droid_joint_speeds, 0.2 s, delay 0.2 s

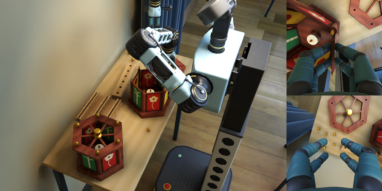R joints 120 69 -110 107 -78 94 101, 443 -323 244, 0 0 -100, -43 90 0, 28, tips 19 -22 131, 19 22 131, -19 21 131, -19 -22 131. L joints 124 -5 -109 109 -62 64 -18, 284 -81 175, 2 3 -100, -48 -88 -4, 0, tips 18 6 130, 19 -9 130, -19 -9 130, -19 6 130. Torso joints 696. Base. Camera -65 1085 1285, 25 -64 -73, -92 -39 2

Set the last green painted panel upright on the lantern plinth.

[0.00, 0.00, 0.00, 0.00, 0.00, 0.00, 0.00, 0.75, 0.000, 0.000, 0.000, 0.000, 0.000, 0.000, 0.000, 0.000, 0.000, 0.000, 0.000, 0.000, -0.04, -0.03, -0.05, -0.01, -0.04, -0.04, 0.01, 1.00, 0.000, 0.000, 0.000, 0.000, 0.000, 0.000, 0.000, 0.000, 0.000, 0.000, 0.000, 0.000, 0.000, 0.000, 0.000, 0.00]
